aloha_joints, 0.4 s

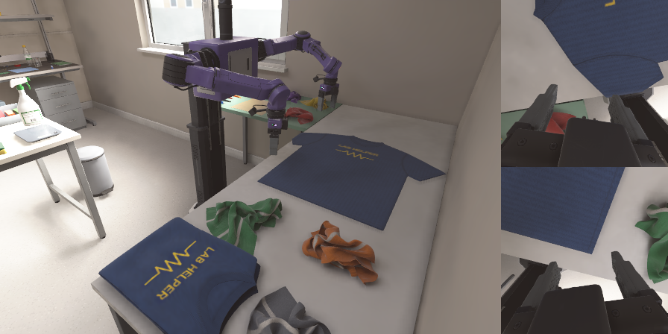R joints 110 63 60 111 -59 -90 47, 472 -285 941, 0 0 -100, 41 -91 0, 81. L joints 110 62 59 108 -58 -90 43, 482 290 941, -1 0 -100, -44 -90 0, 81. Torso joints 778. Base. Camera 908 -1155 1416, -46 73 -50, 85 53 0
[1.919, 1.073, 1.036, 1.878, -1.015, -1.565, 0.757, 0.86, 1.920, 1.099, 1.042, 1.930, -1.033, -1.563, 0.819, 0.86, 0.778, 0.000, 0.000, 0.000]

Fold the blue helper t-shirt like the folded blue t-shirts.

[1.795, 1.032, 1.094, 1.774, -1.074, -1.513, 0.402, 0.83, 1.803, 1.060, 1.089, 1.846, -1.092, -1.509, 0.501, 0.80, 0.778, 0.000, 0.000, 0.000]
